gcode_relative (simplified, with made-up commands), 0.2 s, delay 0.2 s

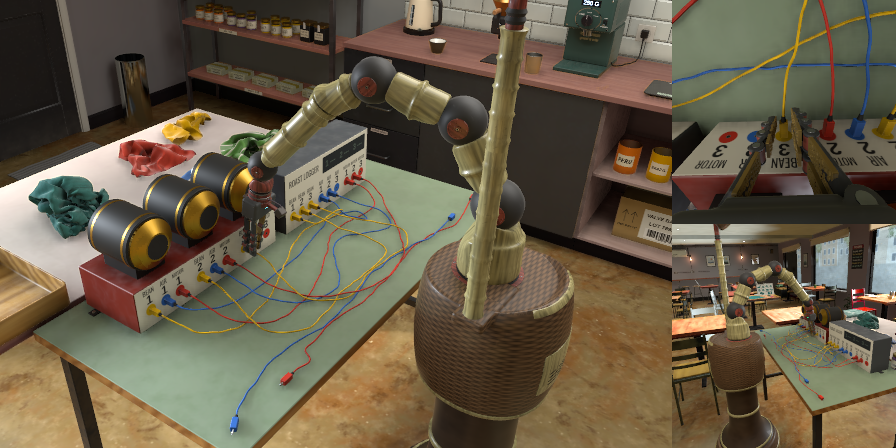R 689 190 78, 18 2 -98, -9 100 0, 24. Base. Camera -507 1333 1135, 53 -68 -51, -78 -62 1

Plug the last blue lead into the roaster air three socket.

G91 G1 X-26.5 Y27.9 Z2.6 A0.0 B-0.2 C7.6 S23.6
